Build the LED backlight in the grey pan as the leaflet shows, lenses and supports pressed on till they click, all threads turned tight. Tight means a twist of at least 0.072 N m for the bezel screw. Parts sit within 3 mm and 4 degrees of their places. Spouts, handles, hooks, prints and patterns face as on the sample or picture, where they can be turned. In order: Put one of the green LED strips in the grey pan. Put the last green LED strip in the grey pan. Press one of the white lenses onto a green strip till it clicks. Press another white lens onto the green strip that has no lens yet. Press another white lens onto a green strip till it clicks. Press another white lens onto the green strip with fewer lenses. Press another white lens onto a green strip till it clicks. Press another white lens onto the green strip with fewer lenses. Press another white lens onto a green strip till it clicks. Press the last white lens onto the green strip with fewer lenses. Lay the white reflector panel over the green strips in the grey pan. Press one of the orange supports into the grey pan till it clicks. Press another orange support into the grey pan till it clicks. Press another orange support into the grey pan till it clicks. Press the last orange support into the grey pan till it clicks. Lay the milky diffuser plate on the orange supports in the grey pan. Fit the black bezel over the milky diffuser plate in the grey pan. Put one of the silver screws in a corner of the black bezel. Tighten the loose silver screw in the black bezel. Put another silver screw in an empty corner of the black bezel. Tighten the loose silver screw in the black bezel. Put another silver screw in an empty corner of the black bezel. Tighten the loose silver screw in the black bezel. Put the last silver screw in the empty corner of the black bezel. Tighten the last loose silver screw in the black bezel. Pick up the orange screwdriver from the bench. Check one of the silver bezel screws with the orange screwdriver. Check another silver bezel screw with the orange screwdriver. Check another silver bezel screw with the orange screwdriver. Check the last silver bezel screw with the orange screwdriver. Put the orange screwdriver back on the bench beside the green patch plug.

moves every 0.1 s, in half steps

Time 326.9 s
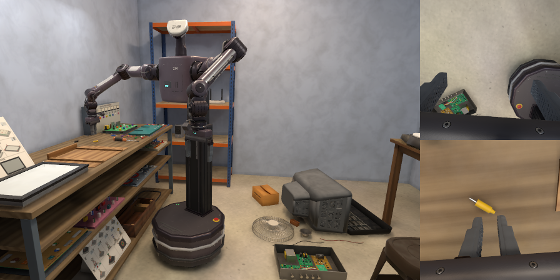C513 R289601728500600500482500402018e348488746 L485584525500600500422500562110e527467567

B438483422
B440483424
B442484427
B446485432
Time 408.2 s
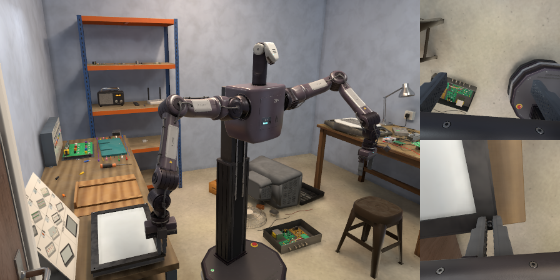C517 R456680485500600501592500539010e463554537 L708658630500600500425500434110e673541677

R500498503497396500500
R503500503499392498500
R501498502500390500500
R500498503500390500500
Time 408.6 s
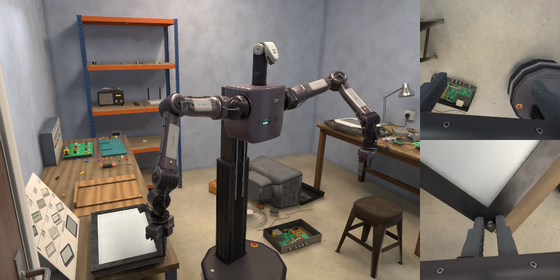C517 R456680485500600500535500594015e464553536 L708658630500600500425500434110e673541677

R500498503500392500500
R500498503500392500500
R501498504500392500500
R500498503500392500500
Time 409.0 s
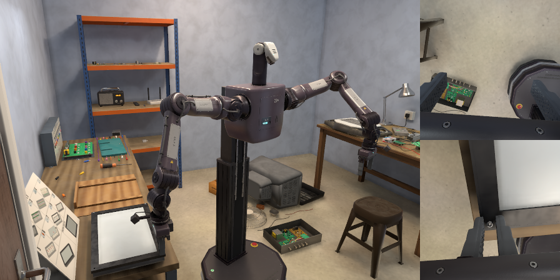C517 R456680485500600500455500589015e466552534 L708658630500600500425500434110e673541677

R500498503500394500500
R498498501499394498500
R500498503499392498500
R501498502498392501500e518490485
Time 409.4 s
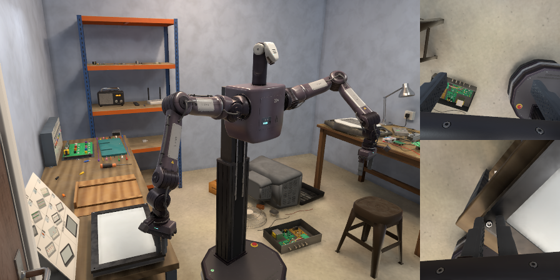C517 R456680485500600500404500528015e468550533 L708658630500600500425500434110e673541677

R501498502498392501500
R498498501500392500500
R500498503500392500500
R500498503500394500500
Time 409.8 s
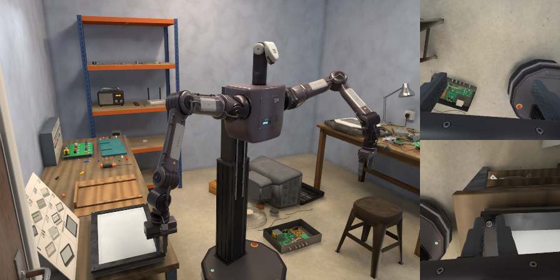C517 R456680485500600500414500449015e473548529 L708658630500600500425500434110e674541677

R500498503500394500500
R500498503499392498500
R500498503499392498500
R500498503500392500500
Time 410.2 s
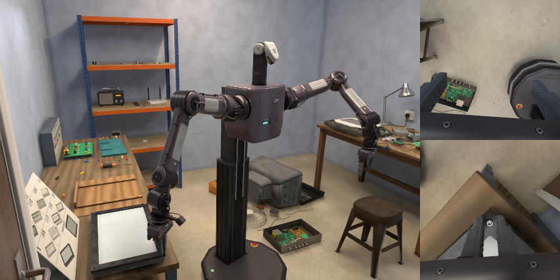C517 R456680485500600499479499402015e478547526 L708658630500600500425500434110e673541677

R498498501500392500500
R498498501500400500485
R500498503500440500500
R500498503500490500500
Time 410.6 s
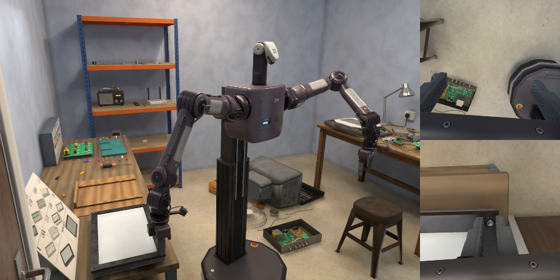C517 R456680485500600500545500410015e483547522 L708658630500600500425500434110e673541677

R500498503500544500500
R498498501500586500500
R500498503500606500500
R500498503500608500500
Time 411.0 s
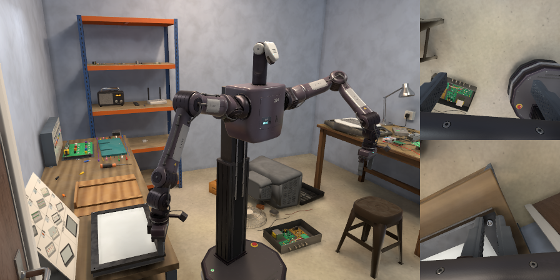C517 R456680485500600500492500400015e478547525 L708658630500600500425500434110e673541677

R501498502500608500500
R498498501500608500500
R500498500500606500500
R500498500500606500500
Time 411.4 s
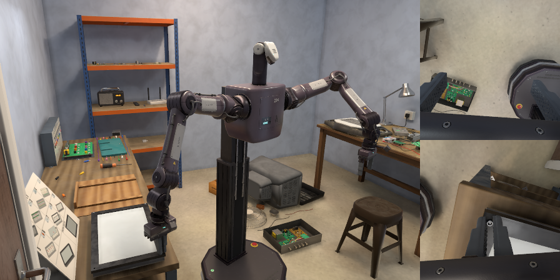C517 R456680485500600500422500438008e473548529 L708658630500600500425500434110e673541677

R500498500498608501500
R498498501498608501500
R498498501498608501500
R497498500500608500500
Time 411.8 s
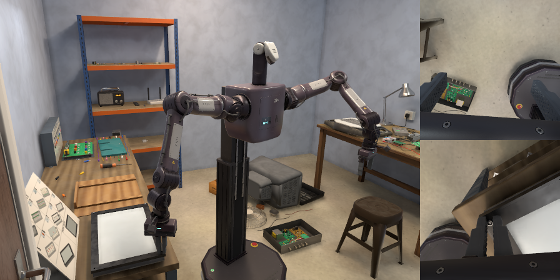C517 R456680485500600500401500515008e469550532 L708658630500600500425500434110e673541677

R497498500500608500500
R497498500498606501500
R497498500498606501500
R497498500498608501500
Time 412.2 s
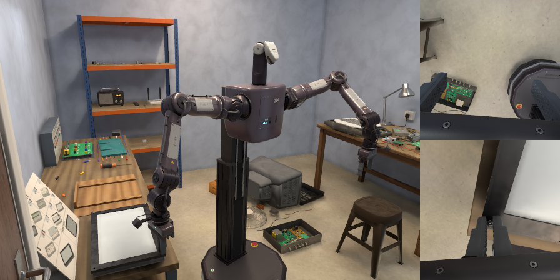C517 R457680485500600500444500583008e466552534 L708658630500600500425500434110e673541677

R497498500498608501500
R496498501500608500500
R497498503500608500500
R497498503501608502500
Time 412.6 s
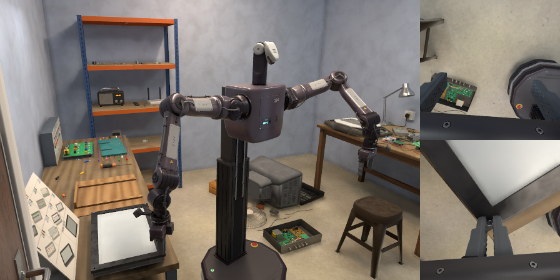C517 R457680485501600500522500597008e465553536 L708658630500600500425500434110e673541677

R497498503501608502500
R497496503500606500500
R497496503498606501500
R497496503500600500500
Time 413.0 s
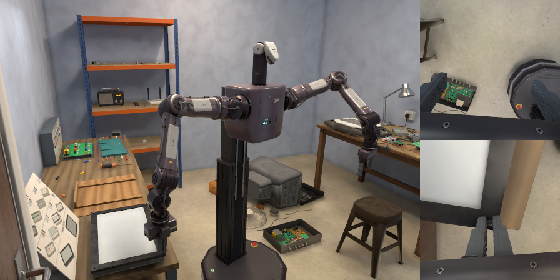C517 R457680485500600500586500551008e463554537 L708658630500600500425500434110e673541677

R498496504500564500500
hold
hold
hold
R498496504500498500510
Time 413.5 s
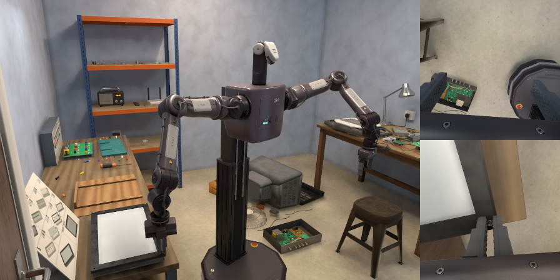C517 R456680485500600500597500524008e463554537 L708658630500600500425500434110e673541677

R498496504500492500507
R498496504501456502500
R498496504500420503500
R498496504498404501500
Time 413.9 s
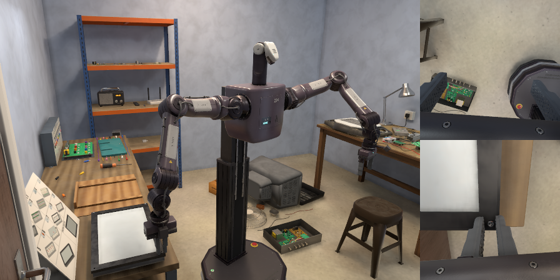C517 R456680485500600500585500553015e463554537 L708658630500600500425500434110e673541677

R501498502500400500500
R503500500500400500500
R501500502500402500500
R500498503500402500500
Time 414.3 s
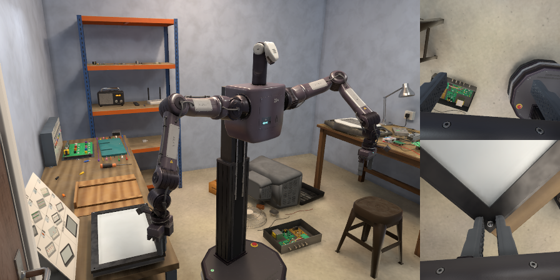C517 R456680485500600500525500597015e465553536 L708658630500600500425500434110e673541677

R500498503500400500500
R500498503500400500500
R500498503500402500500
R501498502499402498500
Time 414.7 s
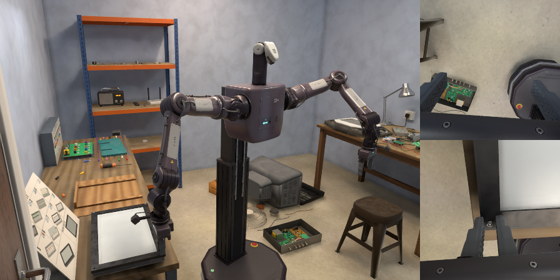C517 R456680485500600500452500588015e466552534 L708658630500600500425500434110e673541677

R501498502499402498500
R500498503500402500500
R498498501500400500500
R498498501500400500500
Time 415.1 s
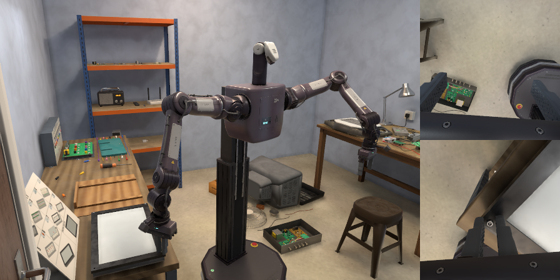C517 R456680485500600500405500531015e468550533 L708658630500600500425500434110e673541677

R500498503500402500500e521488485
R500498503500402500500
R500498503500402500500
R501498502499402498500
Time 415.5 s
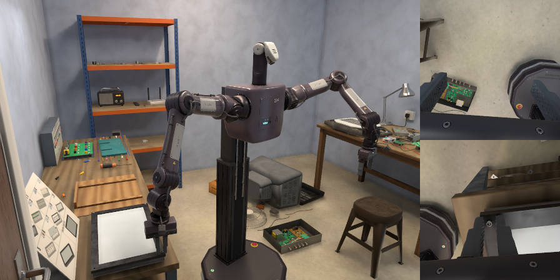C517 R456680485500600500409500458015e472548529 L708658630500600500425500434110e673541677

R498498504499408498485
R500498503499444498500
R500498503500490500500
R500496503500542500500
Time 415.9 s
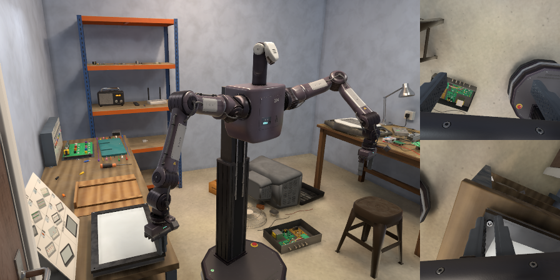C517 R456680485500600500434500425008e475548528 L708658630500600500425500434110e673541677

R498498501500580500500
R498498501500596500500
R498498501498600501500
R498498501498598501500
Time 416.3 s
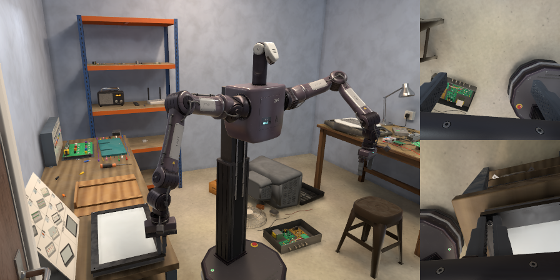C517 R456680485500600500402500482007e471549531 L708658630500600500425500434110e673541677

R498498501500598500500
R498498501500598500500
R498498501500598500500
R498498501500598500500
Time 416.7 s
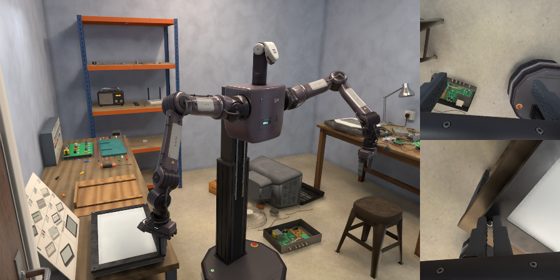C517 R456680485500600500416500554007e468550533 L708658630500600500425500434110e673541677

R498498501500600500500
R498498501500600500500
R498498501500598500500
R498498501501598502500
